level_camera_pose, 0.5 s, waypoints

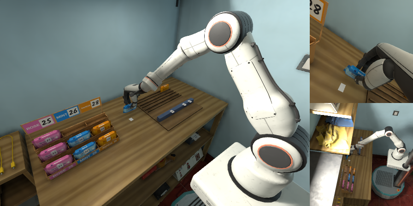R -144 577 767, -15 99 8, -67 -16 73, 18, tips 21 47 177, 34 86 178, 9 85 178, -15 61 79, -31 60 72. Base. Camera 1493, 2 59 81, 100 -4 0
R464644442485599508433484573018t500500500i500500500m500500500r500500500l500500500 B500500500

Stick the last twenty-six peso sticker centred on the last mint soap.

R504639435463581546444441559003t501511497i499495498m499495498r500501500l501500500
